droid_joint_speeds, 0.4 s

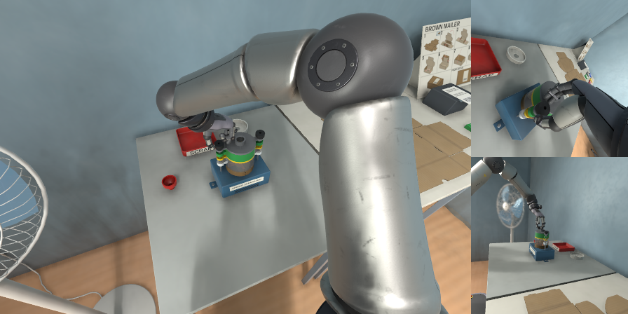R joints 142 11 28 94 -67 -74 123, 527 -152 175, 1 0 -100, 29 -96 0, 33, tips 12 16 104, 20 62 105, 6 62 105, -8 34 55. Torso joints 629. Base. Head -22 48. Camera 124 -31 581, 62 -26 -74, -38 -92 0

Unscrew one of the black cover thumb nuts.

[-0.48, -0.25, -0.21, -1.06, 0.91, -0.87, 0.95, 0.58, 0.000, 0.000, 0.000, 0.000, 0.000, 0.000, 0.000, 0.000, 0.000, 0.000, 0.000, 0.000, -0.001, 0.000, 0.000, 0.000, 0.00, 0.00]
